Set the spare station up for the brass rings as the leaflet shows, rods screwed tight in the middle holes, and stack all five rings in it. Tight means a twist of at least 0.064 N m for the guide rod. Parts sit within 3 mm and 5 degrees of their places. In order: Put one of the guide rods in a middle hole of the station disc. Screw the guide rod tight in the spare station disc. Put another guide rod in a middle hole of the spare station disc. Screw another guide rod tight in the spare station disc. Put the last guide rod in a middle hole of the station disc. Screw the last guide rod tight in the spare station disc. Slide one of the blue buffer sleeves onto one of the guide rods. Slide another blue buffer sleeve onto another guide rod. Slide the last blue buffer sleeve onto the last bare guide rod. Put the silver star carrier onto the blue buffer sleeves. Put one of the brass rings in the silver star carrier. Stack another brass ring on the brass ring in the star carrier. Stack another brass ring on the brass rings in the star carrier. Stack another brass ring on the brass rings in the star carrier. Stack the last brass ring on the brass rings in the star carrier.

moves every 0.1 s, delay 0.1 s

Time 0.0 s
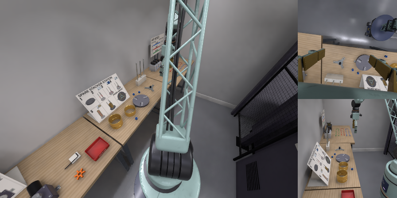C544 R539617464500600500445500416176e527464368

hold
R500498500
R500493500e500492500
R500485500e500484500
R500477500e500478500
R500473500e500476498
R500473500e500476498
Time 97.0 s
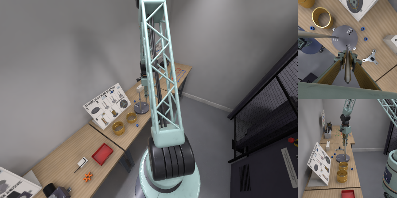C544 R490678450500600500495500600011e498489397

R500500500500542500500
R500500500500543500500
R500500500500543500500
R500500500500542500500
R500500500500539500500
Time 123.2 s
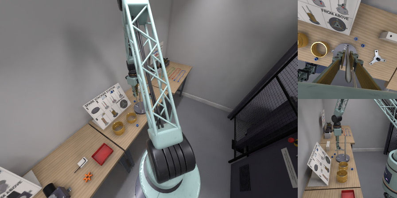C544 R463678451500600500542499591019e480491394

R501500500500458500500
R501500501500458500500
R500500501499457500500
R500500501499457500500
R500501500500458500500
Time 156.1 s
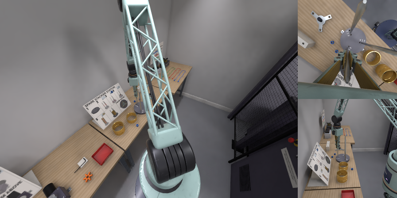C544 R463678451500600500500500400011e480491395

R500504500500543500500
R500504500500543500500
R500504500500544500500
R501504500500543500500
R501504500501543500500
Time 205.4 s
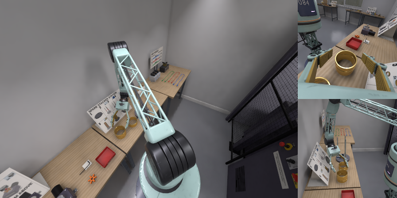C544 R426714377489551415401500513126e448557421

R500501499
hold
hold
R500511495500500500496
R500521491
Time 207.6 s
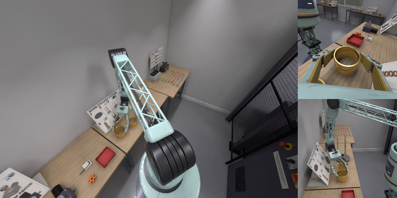C544 R426726373489550414401500512109e445568423

R503457504
R505447508
R508443514
R512443518
R516446523
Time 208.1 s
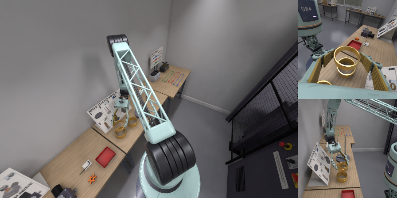C544 R428703377489552415401500513109e450548419

R519450527
R522454531498500500500
R524458534498502500500
R527460536498506500500
R528462538498509500500
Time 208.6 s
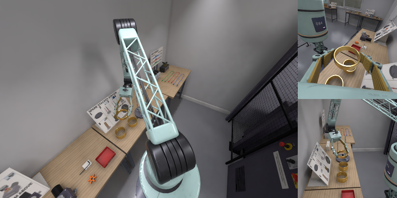C544 R439678392487552415401500516109e465529417

R529464538498513501500
R529465538499515500500
R529465538499516500500
R530466538499516500500
R530470540499518501500
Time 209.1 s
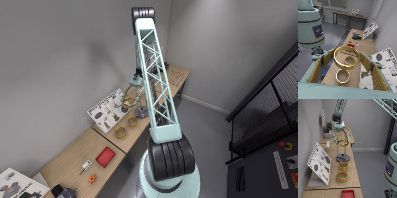C544 R454660412466551421408500539109e490518417

R533474542499520501500
R534481544499524501500
R534489545500527501500
R531502542500529501500
R527512536500528500500
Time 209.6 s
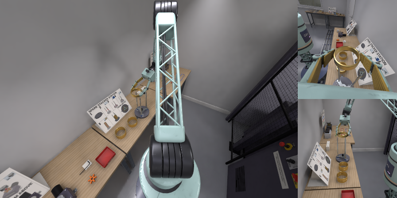C544 R471650434437550440431500572109e518512416

R518517524500521500500
R511515514501513500500
R504512506501506499500
R501507503
R500503501500501499500
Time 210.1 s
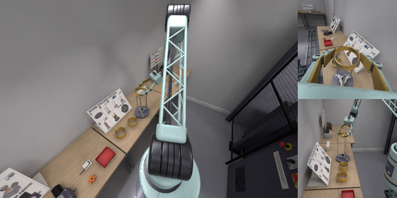C544 R478657443423549459453500588109e534514417

hold
hold
hold
R500505500
R500511500
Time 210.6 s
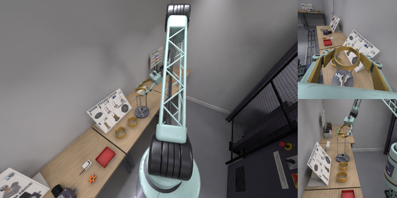C544 R478658443423550460454500589109e534515417

R500516500
R500519500
R500521500
R500526500
R501535500
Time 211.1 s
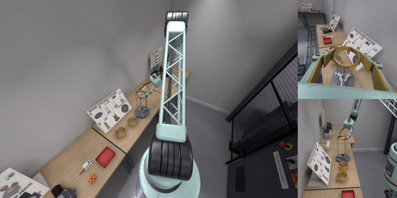C544 R478668443423550460454500589109e535521420

R500545500
R500552500
R500554500
R501555500
R501555500
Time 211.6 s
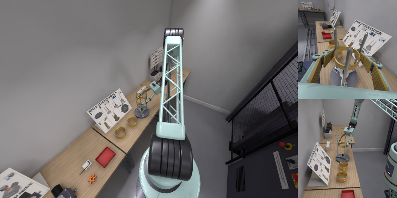C544 R478689443423549459453500588109e536541430

R501555500
R500553500
R500547500
R500540500
R501529500
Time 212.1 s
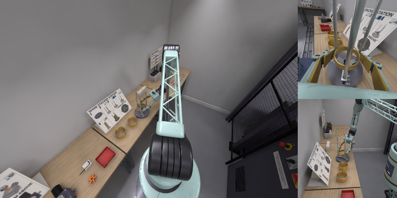C544 R478719443423548459453501588109e537566437

R500519500
R500510500
R500507500501500499514
R500504500500500499513
R500501500
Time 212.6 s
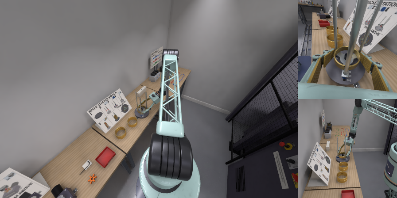C544 R478727443423550460454500589109e537574439

hold
hold
hold
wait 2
R510496505
R522491510
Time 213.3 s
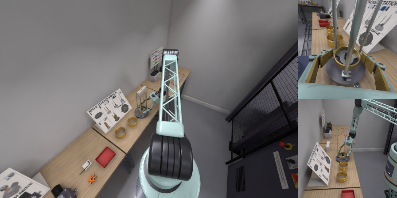C544 R478727443423550460454500589122e537574439

R537486514
R546483513500501500500
R550482506500502500500
R551482494500502500500
R542487476500503500500
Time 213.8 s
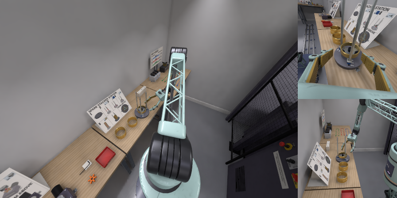C544 R499720448423550462456500590122e551570435

R531492461500503500500
R516496448500503500500
R505498443499503500500
R493500441498503500500
R484500444498502500504
